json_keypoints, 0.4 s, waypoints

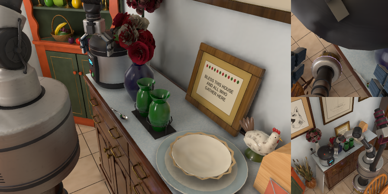R 477 -58 226, 0 0 -100, -2 -100 0, 118. Camera -474 -583 638, 81 25 -53, 29 -96 -1
{"arm": {"points": [477.1, -58.3, 345.5, 478.7, 10.5, 225.5, 475.4, -127.0, 225.6]}}

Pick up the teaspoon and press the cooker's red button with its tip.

{"arm": {"points": [444.9, -54.8, 330.3, 464.0, 4.3, 210.2, 425.7, -114.1, 210.3]}}
